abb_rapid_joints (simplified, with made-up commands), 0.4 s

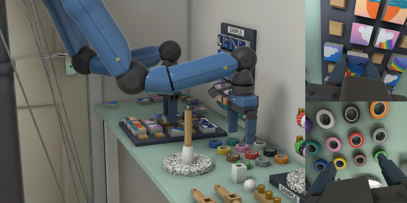R joints 17 23 82 0 -105 -17, 549 -362 77, 0 0 -100, 0 -100 0, 94. L joints -39 17 88 0 -106 -143, 434 -74 62, 0 0 -100, 4 100 0, 41. Torso joints 709. Base. Camera -150 -1628 568, 31 91 -26, 95 -32 -1
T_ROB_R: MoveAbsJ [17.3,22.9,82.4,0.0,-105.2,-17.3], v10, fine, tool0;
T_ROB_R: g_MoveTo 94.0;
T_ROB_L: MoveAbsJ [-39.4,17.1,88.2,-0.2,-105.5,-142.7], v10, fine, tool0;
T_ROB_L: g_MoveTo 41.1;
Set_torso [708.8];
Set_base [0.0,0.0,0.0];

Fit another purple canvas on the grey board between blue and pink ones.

T_ROB_L: MoveAbsJ [-39.2,16.8,86.4,-0.1,-103.4,-142.8], v40, fine, tool0;
T_ROB_L: g_MoveTo 31.5;
Set_base [0.0,-0.2,0.0];
